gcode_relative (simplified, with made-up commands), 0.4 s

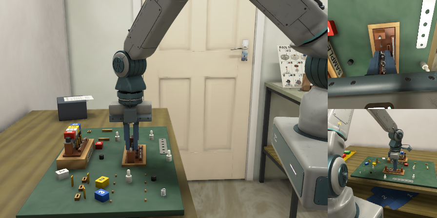R 560 -13 44, 0 0 -100, -98 -21 0, 10. Base. Camera 347 778 354, 15 -96 -25, -99 -15 0

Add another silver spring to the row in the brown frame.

G91 G1 X0.0 Y0.3 Z-2.4 A0.0 B0.0 C0.0 S9.1
